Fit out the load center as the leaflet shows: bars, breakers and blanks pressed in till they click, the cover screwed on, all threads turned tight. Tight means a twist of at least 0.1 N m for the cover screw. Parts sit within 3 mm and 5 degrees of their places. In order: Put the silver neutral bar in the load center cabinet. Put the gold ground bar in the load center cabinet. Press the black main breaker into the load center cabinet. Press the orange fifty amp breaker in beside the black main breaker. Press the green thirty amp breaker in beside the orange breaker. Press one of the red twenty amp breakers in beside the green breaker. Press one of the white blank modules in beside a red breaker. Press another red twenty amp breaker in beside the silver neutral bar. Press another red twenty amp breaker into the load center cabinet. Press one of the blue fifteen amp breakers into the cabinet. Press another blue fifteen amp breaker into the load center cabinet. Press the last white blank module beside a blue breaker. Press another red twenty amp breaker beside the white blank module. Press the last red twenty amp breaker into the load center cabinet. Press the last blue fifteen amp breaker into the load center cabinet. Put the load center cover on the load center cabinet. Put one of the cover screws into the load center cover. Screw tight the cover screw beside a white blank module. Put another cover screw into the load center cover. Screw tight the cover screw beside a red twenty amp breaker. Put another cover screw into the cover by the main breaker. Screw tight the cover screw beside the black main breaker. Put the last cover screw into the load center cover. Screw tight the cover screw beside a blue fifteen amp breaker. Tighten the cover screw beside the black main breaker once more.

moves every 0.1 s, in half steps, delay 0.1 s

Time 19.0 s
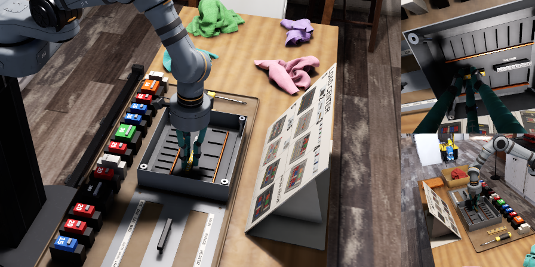C541 R501738498500600500470500595019e466622519

R500514500
R500516500
R500520500500500502500
R500522500
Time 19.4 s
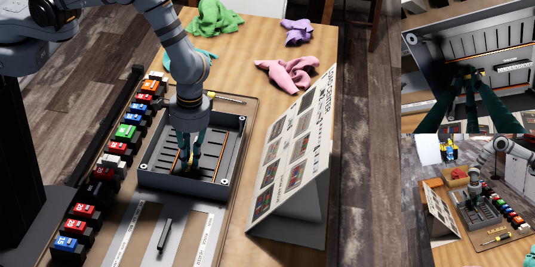C541 R501739498500600500470500595019e467623519

R500524500
hold
R500524500
hold
hold
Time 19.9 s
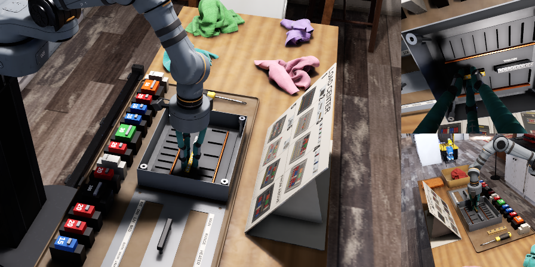C541 R501739498500600500470500595019e467623518

R500512500
R500502500500500502520
R500500500
hold
hold
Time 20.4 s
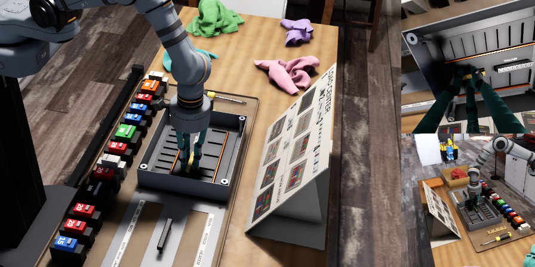C541 R501739498499600500470500595031e467623519

hold
hold
hold
hold
R500486498
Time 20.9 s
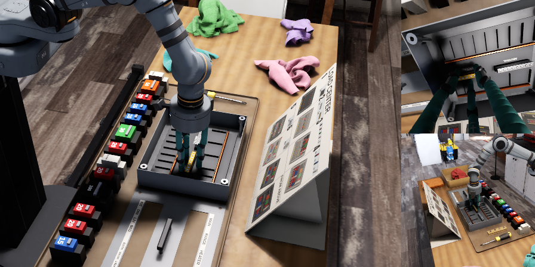C541 R501739498499600500470500595039e467623519

R497468496
R487446492
R474432488500500500524
R463438481
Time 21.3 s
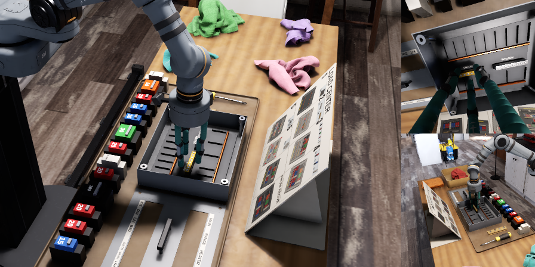C541 R500733497500600500470500595039e464618519

R458456476504502501500
R458472476512510502500
R458482476518518501500
R445490468522524501500
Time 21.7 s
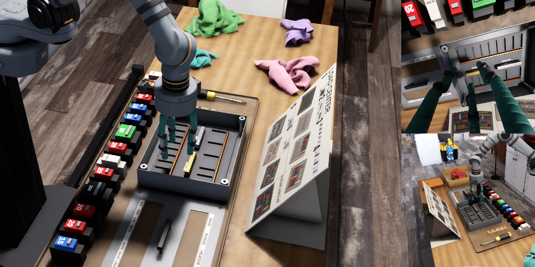C541 R492722493500600503473497596063e455610517

R425494461524526500500
R412496452526526500500
R407498449524524500500
R407500447524524500500
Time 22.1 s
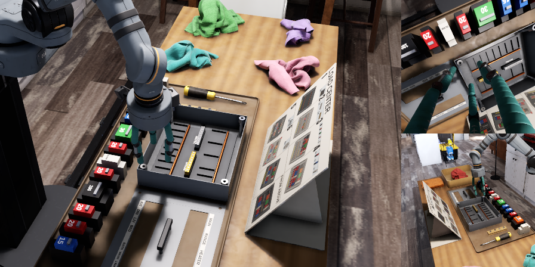C541 R477720484501598520491480598063e445611503

R407500449524524500500
R412500452522524501500
R419500456520520501500
R434500465516516502500
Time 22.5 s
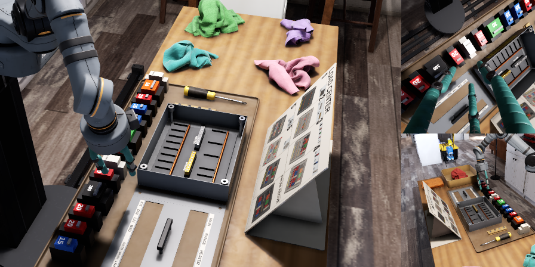C541 R457720473507593537509463592063e430614486

R451500473512514502500
R467500481508508501500
R480502489504504501500
R491502495
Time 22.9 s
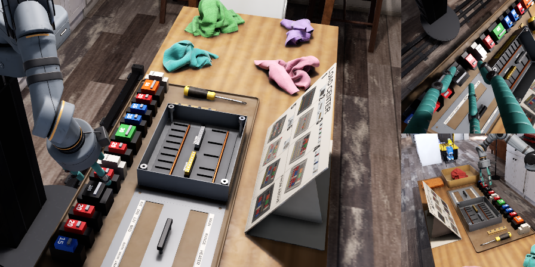C541 R446720466510589545518453587063e421619477

hold
R500500500500500500500
R500500500
hold
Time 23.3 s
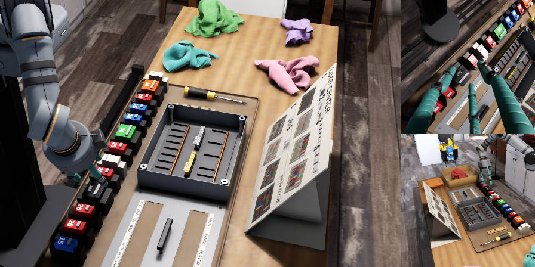C541 R445720466510588546519453586063e420620476

hold
hold
R502512502
R504526501
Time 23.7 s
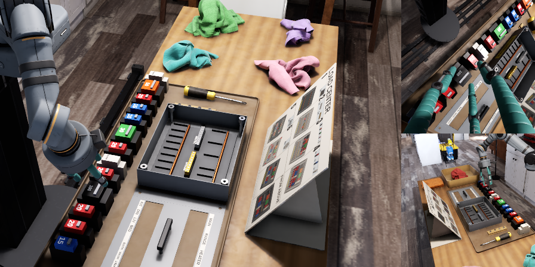C541 R445721466510588546519453586063e421620476

R504536499
R502540498
R500532500
R500520500
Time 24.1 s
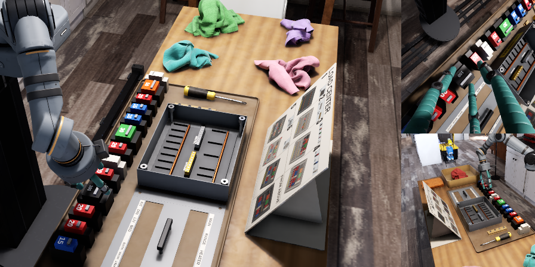C541 R445728466510588546519453586063e422625473

R500508500
hold
hold
hold
hold
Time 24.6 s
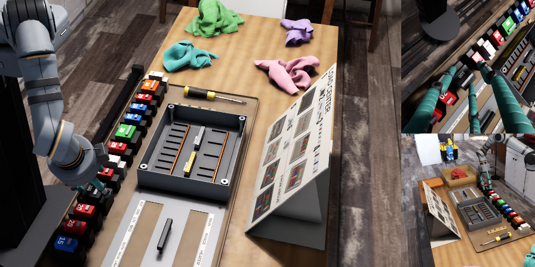C541 R445729466510588546519453586063e422625473

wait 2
R500502500500500500460
R500502500500500500460
R500502500500500500460
R500500500500500500460
R500500500500500500460
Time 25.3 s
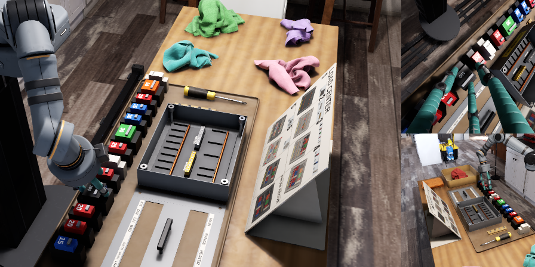C541 R445730466510588546519453586052e422626473

R500500500500500500460
R500500500500500500460
R500498500
R500484500
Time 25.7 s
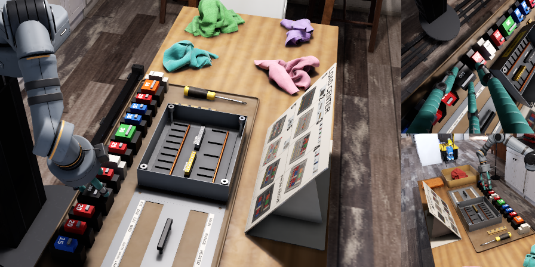C541 R445730466510588546519453586051e422626473

R500466500
R500438500
R500420502
R505422505
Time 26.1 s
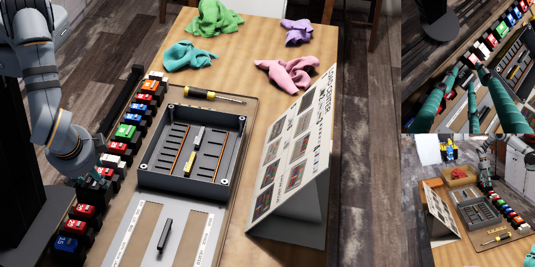C541 R445718466510589545519453586051e420618477

R514438512
R534462527
R557484544
R574498560
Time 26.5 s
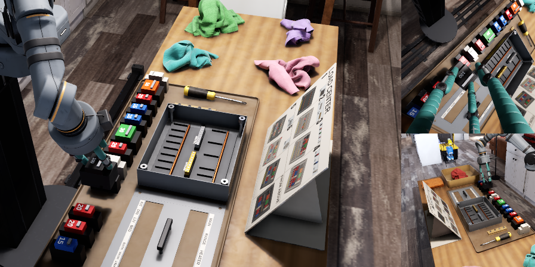C541 R450709470510588546519453586051e421613481

R585500566
R587498570
R587498568
R587498568
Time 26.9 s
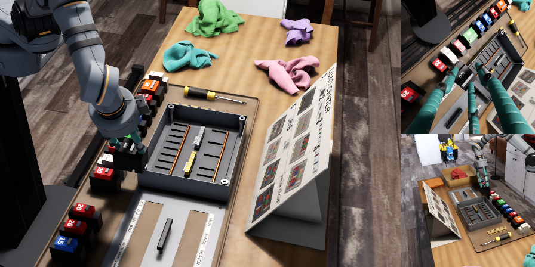C541 R471709486510588546519453586051e436611493

R587498570
R587498568
R587498568
R587500568
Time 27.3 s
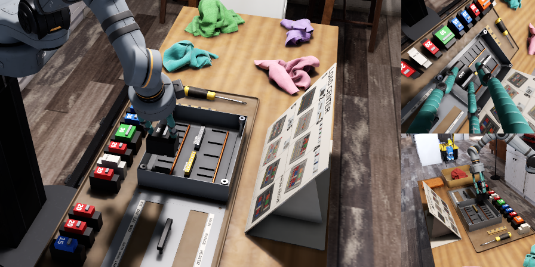C541 R490709502509588546519453586051e447612503

R587500568
R587498570
R585498568
R580506563
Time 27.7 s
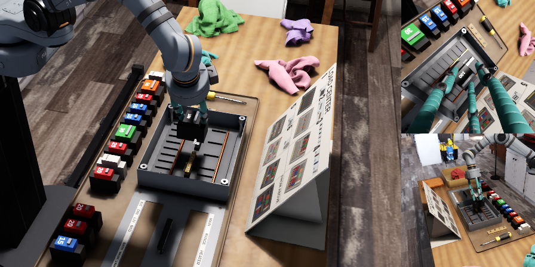C541 R508709517509588546519453586051e459616513

R573514556
R562528547
R548540537
R532546524
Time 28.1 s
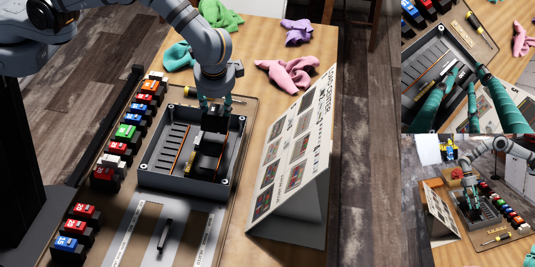C541 R521714527509588546519453586051e466622518

R520548513
R509538503
R502524500
R498510498
